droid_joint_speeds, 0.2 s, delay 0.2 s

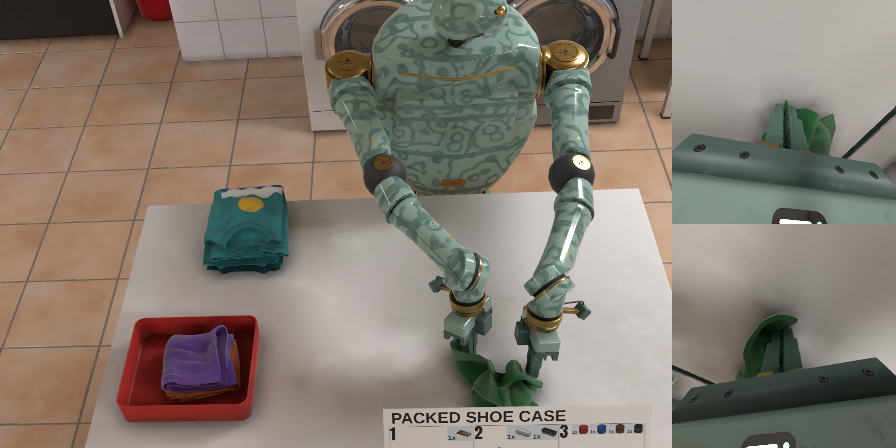R joints 97 -9 -88 28 -128 90 136, 694 -3 16, 19 4 -98, -81 57 -13, 2. L joints 94 1 -72 24 97 -89 -37, 737 118 17, 20 -9 -97, 98 10 19, 5. Torso joints 208. Base. Camera 1751 -129 1455, -70 -8 -71, -3 100 -8

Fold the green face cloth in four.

[0.00, 0.00, 0.00, -0.01, 0.00, 0.00, 0.00, 0.94, -0.01, 0.04, 0.00, 0.08, 0.00, -0.02, 0.05, 0.93, 0.000, 0.000, 0.000, 0.00]
